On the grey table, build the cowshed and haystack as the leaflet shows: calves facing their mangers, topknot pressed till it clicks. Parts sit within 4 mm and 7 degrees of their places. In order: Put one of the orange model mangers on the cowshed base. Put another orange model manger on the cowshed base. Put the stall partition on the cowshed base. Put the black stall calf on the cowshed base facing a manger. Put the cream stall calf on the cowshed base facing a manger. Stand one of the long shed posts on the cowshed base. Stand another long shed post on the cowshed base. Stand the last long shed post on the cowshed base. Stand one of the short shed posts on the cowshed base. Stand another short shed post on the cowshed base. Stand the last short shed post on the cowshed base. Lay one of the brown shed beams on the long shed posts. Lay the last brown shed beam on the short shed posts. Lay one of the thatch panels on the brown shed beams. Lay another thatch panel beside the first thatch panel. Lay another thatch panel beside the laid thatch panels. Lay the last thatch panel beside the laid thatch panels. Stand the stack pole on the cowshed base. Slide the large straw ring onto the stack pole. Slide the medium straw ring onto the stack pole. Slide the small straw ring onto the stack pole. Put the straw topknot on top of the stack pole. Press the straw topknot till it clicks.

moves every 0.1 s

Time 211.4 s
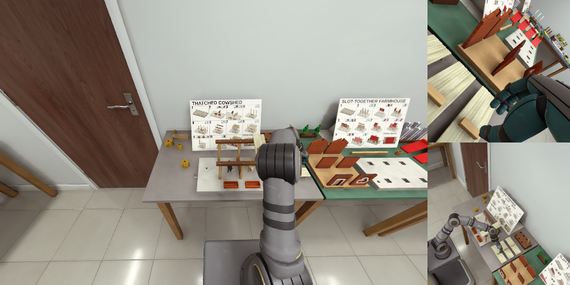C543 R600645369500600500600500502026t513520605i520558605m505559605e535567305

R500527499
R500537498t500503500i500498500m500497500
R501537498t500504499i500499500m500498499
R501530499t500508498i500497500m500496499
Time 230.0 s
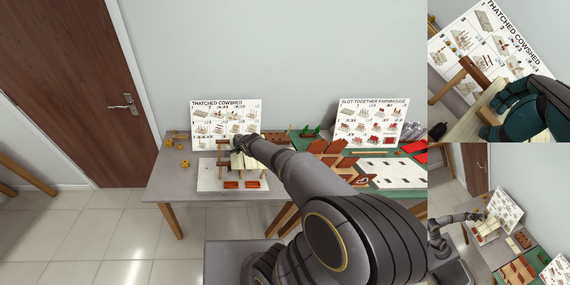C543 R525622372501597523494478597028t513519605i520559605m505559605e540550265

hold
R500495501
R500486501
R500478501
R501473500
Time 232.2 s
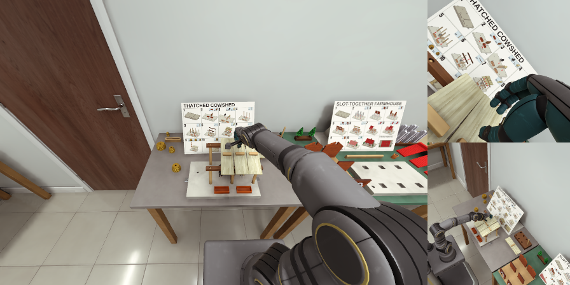C542 R528609373502597523495477597028t513519605i520560605m505560605e544547263

B529448500
B527452500
B522461500
B515473500
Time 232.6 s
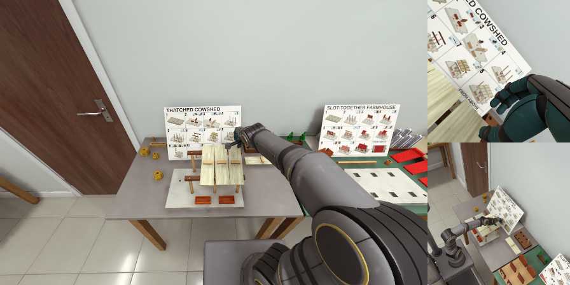C542 R528610373501597523495478597028t513519605i520560605m505560605e543548262

B507486500
hold
hold
hold
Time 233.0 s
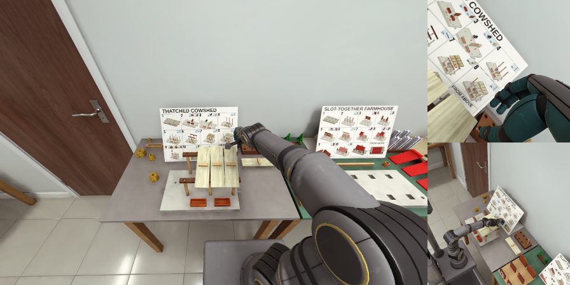C542 R527611378502597523494477597028t513519605i520560605m505560605e544549268

hold
R505503503499505501500t500501500i500499500m500499500
R510508505498511503500
R519516509497523505500
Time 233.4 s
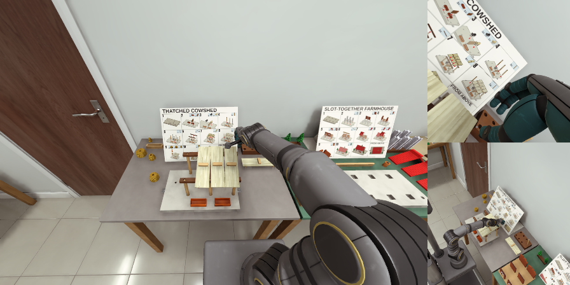C542 R528611378502598522499478598027t513519605i520559605m505559605e543549269

R528524512496534507500
R536530516495543508500
R541534518494549509500
R543535519494552508500
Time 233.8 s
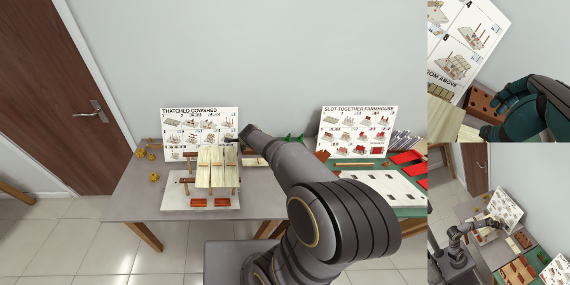C542 R539620382501599515541486590027t513520605i520559605m505559605e538549278

R543536519494553507500
R543536519493554505500
R543536519493553505500
R542535518493551504500
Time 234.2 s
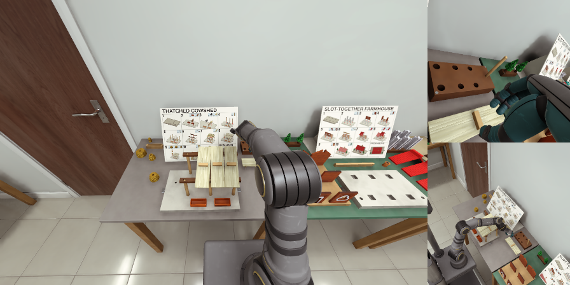C542 R553632388500600507586496551026t513520605i520559605m505559605e531556297

R538533516494547502500
R530526512495537501500
R521519509497527500500
R512510505498515500500
